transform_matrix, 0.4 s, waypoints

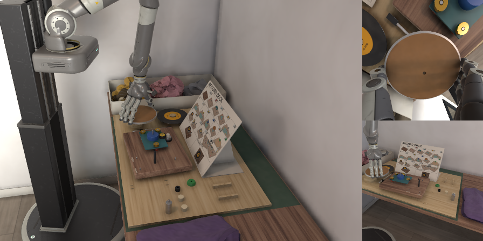R 343 140 108, -3 -6 -100, -55 -83 6, 152, tips 0 -96 173, 30 96 175, 0 100 172, -30 96 174. Base. Camera 602 -1379 959, -3 87 -50, 100 5 3
matrix: 0.832 -0.553 -0.033 0.343 -0.554 -0.831 -0.056 0.140 0.004 0.065 -0.998 0.108; gripper: 0.152; thumb: 0.000 -0.096 0.173; index: 0.030 0.096 0.175; middle: 0.000 0.100 0.172; ring: -0.030 0.096 0.174
base: 0.000 0.000 0.000

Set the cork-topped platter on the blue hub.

matrix: 0.837 -0.546 -0.034 0.382 -0.547 -0.835 -0.065 0.067 0.007 0.073 -0.997 0.143; thumb: 0.000 -0.059 0.184; index: 0.030 0.072 0.183; middle: 0.000 0.071 0.182; ring: -0.030 0.078 0.180
